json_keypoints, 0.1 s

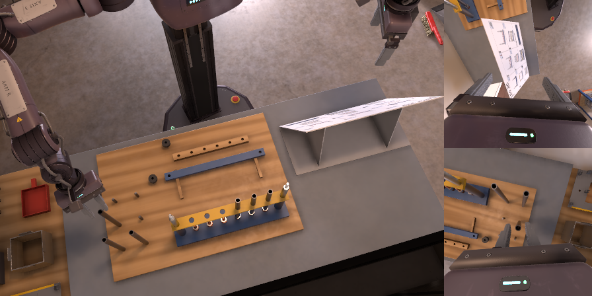R 451 -514 223, 34 4 -94, 11 -99 0, 30. L 464 297 475, 0 0 -100, -86 50 0, 110. Base. Camera 831 -284 1216, -36 15 -92, 45 89 -3
{"right": {"points": [409.9, -518.6, 335.5, 447.9, -488.9, 222.7, 453.4, -539.1, 222.7]}, "left": {"points": [464.6, 297.5, 595.0, 408.0, 330.1, 475.2, 520.3, 264.6, 474.8]}, "base": [0.0, 0.0, 0.000]}

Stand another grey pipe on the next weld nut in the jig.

{"right": {"points": [410.3, -518.6, 332.3, 448.6, -492.3, 219.6, 453.3, -535.5, 219.5]}, "left": {"points": [464.5, 297.7, 595.1, 407.9, 330.2, 475.2, 520.2, 264.7, 474.9]}, "base": [-0.1, 0.0, 0.000]}
